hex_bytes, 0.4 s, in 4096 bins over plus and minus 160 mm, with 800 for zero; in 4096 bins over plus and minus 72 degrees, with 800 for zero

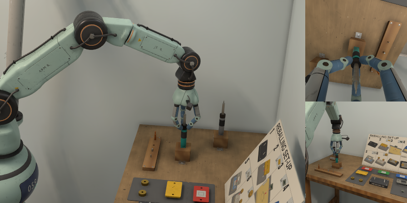R 129 762 1475, 0 100 -1, -90 1 43, 17, tips 0 -17 146, 15 8 147, -14 8 146. Base. Camera 1696, 1 41 91, 100 -2 0

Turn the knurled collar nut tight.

8038048007FD804D40FC08008187FB7EF7F47F38207E67E8800800800
